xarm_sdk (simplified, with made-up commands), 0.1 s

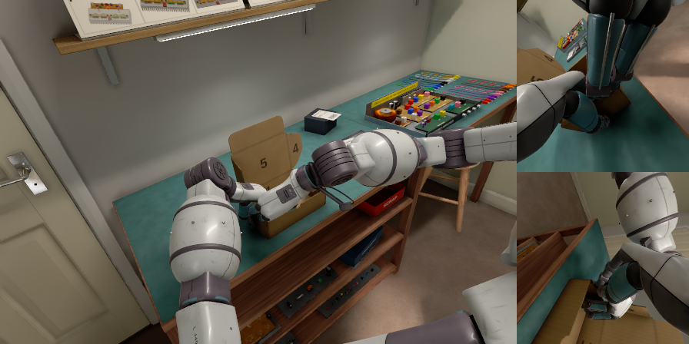R 665 203 900, 69 -1 -72, 4 100 2, 0, tips 20 49 152, 30 64 154, 6 63 154. L 722 206 824, 10 1 -99, -2 100 1, 7, tips 21 -44 153, 29 -71 154, 6 -71 154. Base. Camera 159 499 1431, 72 -42 -56, -57 -82 -11
right.set_servo_cartesian([664.7, 203.3, 899.8, 178.3, 43.5, 176.4])
right.set_gripper_position(0)
right.move_thumb(20.5, 48.7, 152.3)
right.move_index(29.9, 63.7, 154.0)
right.move_middle(6.0, 62.9, 153.9)
left.set_servo_cartesian([721.6, 205.8, 823.9, 179.6, 5.7, -179.0])
left.set_gripper_position(48)
left.move_thumb(21.2, -43.9, 152.8)
left.move_index(29.4, -70.9, 153.7)
left.move_middle(5.7, -71.3, 153.7)
base.move(0.0, 0.0, 0.0)

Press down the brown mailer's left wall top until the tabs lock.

right.set_servo_cartesian([665.1, 202.4, 899.1, 178.2, 43.5, 176.5])
right.set_gripper_position(2)
right.move_thumb(21.4, 49.4, 152.1)
right.move_index(29.9, 62.7, 154.0)
right.move_middle(6.0, 62.4, 153.8)
left.set_servo_cartesian([721.2, 205.7, 821.9, 179.6, 5.7, -179.0])
left.set_gripper_position(25)
left.move_thumb(21.3, -46.2, 152.4)
left.move_index(29.5, -69.9, 153.5)
left.move_middle(5.7, -69.8, 153.6)
